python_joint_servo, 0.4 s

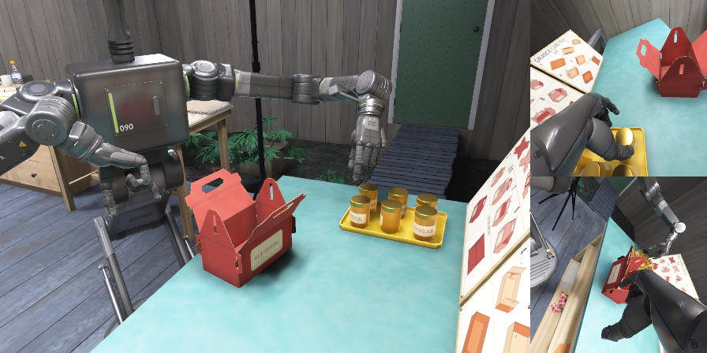R joints 65 47 -46 116 96 -80 -44, 407 -120 192, 25 5 -97, -20 98 0, 57, tips 15 -2 124, 15 96 126, 7 44 74, -10 41 66, -21 39 60. L joints 64 69 -49 79 106 -73 -28, 503 402 159, -12 -19 -97, -81 59 -2, 43, tips 16 -7 125, 15 -86 126, 6 -44 75, -10 -40 66, -21 -39 59. Torso joints 269. Base. Camera 1172 -270 554, -78 48 -40, 54 84 -5
right.servo_j([1.131, 0.825, -0.808, 2.033, 1.672, -1.403, -0.775])
right.gripper.move(0.057)
right.move_thumb(0.015, -0.002, 0.124)
right.move_index(0.015, 0.096, 0.126)
right.move_middle(0.007, 0.044, 0.074)
right.move_ring(-0.010, 0.041, 0.066)
right.move_little(-0.021, 0.039, 0.060)
left.servo_j([1.118, 1.196, -0.862, 1.382, 1.858, -1.271, -0.489])
left.gripper.move(0.043)
left.move_thumb(0.016, -0.007, 0.125)
left.move_index(0.015, -0.086, 0.126)
left.move_middle(0.006, -0.044, 0.075)
left.move_ring(-0.010, -0.040, 0.066)
left.move_little(-0.021, -0.039, 0.059)
torso.move(0.269)
base.move(0.000, 0.000, 0.000)

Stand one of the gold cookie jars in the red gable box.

right.servo_j([1.131, 0.826, -0.807, 2.035, 1.674, -1.403, -0.774])
right.move_thumb(0.015, -0.002, 0.125)
right.move_middle(0.006, 0.044, 0.073)
right.move_ring(-0.010, 0.041, 0.065)
right.move_little(-0.021, 0.039, 0.059)
left.servo_j([1.095, 1.095, -0.913, 1.153, 1.915, -1.255, -0.557])
left.gripper.move(0.036)
left.move_thumb(0.015, -0.006, 0.125)
left.move_index(0.015, -0.085, 0.125)
left.move_middle(0.006, -0.044, 0.074)
left.move_ring(-0.010, -0.041, 0.066)
left.move_little(-0.021, -0.039, 0.060)
